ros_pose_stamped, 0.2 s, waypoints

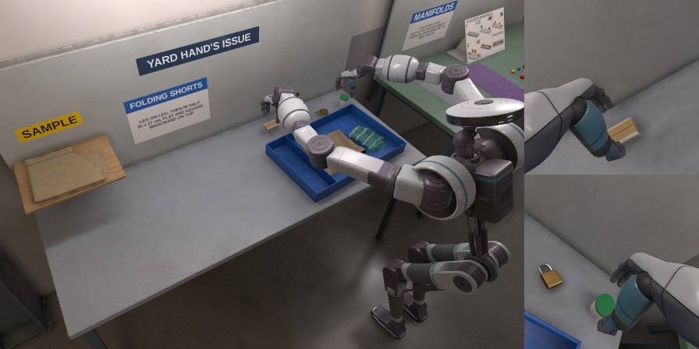R 999 -306 923, -1 0 -100, 100 3 -1, 86, tips 21 5 153, 30 111 155, 6 111 154. L 1066 197 922, 0 -1 -100, -100 4 0, 85, tips 21 -5 153, 30 -111 154, 6 -111 155. Base. Camera -301 1318 2328, 54 -42 -73, -59 -80 2
right_pose: {position: {x: 0.9989, y: -0.3064, z: 0.9230}, orientation: {x: -0.698, y: -0.716, z: 0.005, w: 0.004}}
right_gripper: {position: 0.0863}
right_thumb: {thumb_x: 0.0211, thumb_y: 0.0047, thumb_z: 0.1535}
right_index: {index_x: 0.0300, index_y: 0.1114, index_z: 0.1548}
right_middle: {middle_x: 0.0062, middle_y: 0.1114, middle_z: 0.1544}
left_pose: {position: {x: 1.0660, y: 0.1973, z: 0.9223}, orientation: {x: 0.692, y: -0.722, z: 0.002, w: 0.004}}
left_gripper: {position: 0.0850}
left_thumb: {thumb_x: 0.0209, thumb_y: -0.0054, thumb_z: 0.1531}
left_index: {index_x: 0.0301, index_y: -0.1109, index_z: 0.1544}
left_middle: {middle_x: 0.0060, middle_y: -0.1107, middle_z: 0.1546}
base: {forward: 0.0000, left: 0.0000, turn_left: 0.000}

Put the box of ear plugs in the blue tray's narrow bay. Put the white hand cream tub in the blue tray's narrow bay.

right_pose: {position: {x: 0.9997, y: -0.3081, z: 0.9009}, orientation: {x: -0.698, y: -0.716, z: 0.003, w: 0.000}}
right_thumb: {thumb_x: 0.0212, thumb_y: 0.0053, thumb_z: 0.1535}
right_index: {index_x: 0.0299, index_y: 0.1116, index_z: 0.1548}
right_middle: {middle_x: 0.0063, middle_y: 0.1110, middle_z: 0.1545}
left_pose: {position: {x: 1.0681, y: 0.1985, z: 0.9007}, orientation: {x: 0.692, y: -0.722, z: 0.004, w: 0.001}}
left_gripper: {position: 0.0851}
left_thumb: {thumb_x: 0.0211, thumb_y: -0.0048, thumb_z: 0.1531}
left_index: {index_x: 0.0301, index_y: -0.1107, index_z: 0.1544}
left_middle: {middle_x: 0.0060, middle_y: -0.1110, middle_z: 0.1546}
